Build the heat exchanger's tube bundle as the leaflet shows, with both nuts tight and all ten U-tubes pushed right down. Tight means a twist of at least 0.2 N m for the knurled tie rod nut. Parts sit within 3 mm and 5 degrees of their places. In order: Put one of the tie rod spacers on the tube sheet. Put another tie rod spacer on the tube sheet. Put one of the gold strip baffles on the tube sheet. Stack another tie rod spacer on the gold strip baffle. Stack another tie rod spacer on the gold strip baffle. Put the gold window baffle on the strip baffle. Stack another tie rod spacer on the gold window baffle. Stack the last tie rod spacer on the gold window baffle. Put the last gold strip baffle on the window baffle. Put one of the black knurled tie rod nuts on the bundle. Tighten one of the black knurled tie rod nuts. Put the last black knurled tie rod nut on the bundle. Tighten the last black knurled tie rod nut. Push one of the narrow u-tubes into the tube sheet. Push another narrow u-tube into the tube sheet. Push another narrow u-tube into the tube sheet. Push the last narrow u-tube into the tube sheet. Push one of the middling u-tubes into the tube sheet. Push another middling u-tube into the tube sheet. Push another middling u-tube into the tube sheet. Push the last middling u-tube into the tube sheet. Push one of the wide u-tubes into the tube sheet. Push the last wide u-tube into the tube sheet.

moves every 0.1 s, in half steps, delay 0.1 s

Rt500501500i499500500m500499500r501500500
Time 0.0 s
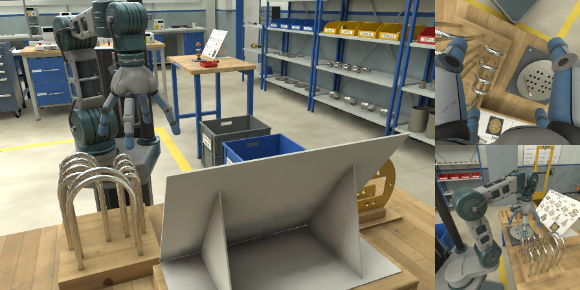C522 R454572454500600500600500496160t500407658i593500658m500593658r407500658e404518506

R500500500500508500500t500512500i488500500m500488500r512500500
R500500500500522500500
R500500500500536500500t500511499i489500499m500489499r511500499
R500500500500548500500t500511499i490500499m500490499r510500499
R500500500500548500500t500512500i489500500m500489500r511500500
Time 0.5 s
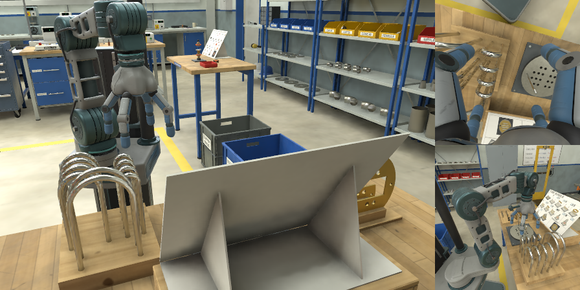C522 R454572454500600500597500477140t500421657i580500658m500580658r420500658e404518506

R500500500500538500500t500512500i488500500m500488500r512500500
R500500500500522500500t500513500i488500500m500488500r512500500
Rt500512500i488500500m500488500r512500500
R499500501500502500500t500512500i488500500m500488500r512500500
Rt500512500i488500500m500488500r512500500
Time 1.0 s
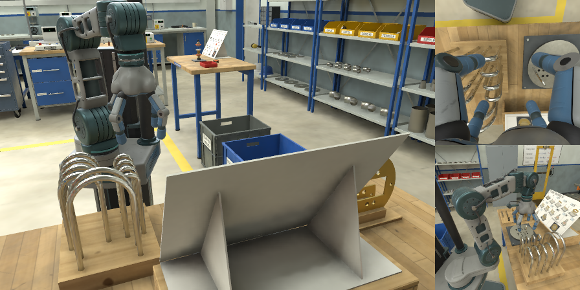C522 R454572454500600500589500454099t500443657i561500658m500561658r439500658e406518507

R500500500t500512500i488500500m500488500r512500500
Rt500512500i488500500m500488500r512500500
R500498500t500512500i488500500m500488500r512500500
R500488500t500512500i488500500m500488500r512500500e500488500
R500472500t500512500i487500500m500487500r513500500e500470500
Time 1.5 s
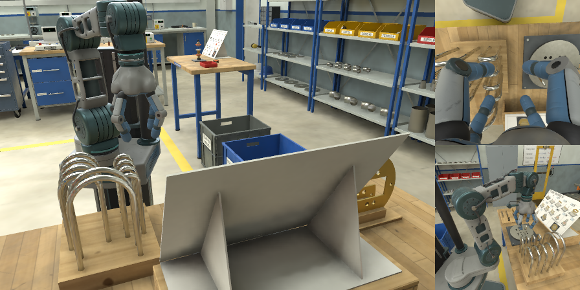C522 R454572454500600500589500455065t500460657i545500658m500545658r455500658e406518507

R500458500t500505500i487500500m500487500r513500500e500458500
R500452500t500504500i494500500m500494500r506500500e500456500
R499456499t500502500i495500500m500495500r505500500e500458500
R499468499t500506499i494500498m500494498r506500498e500464500
Rt500501499i498500499m500498499r502500499
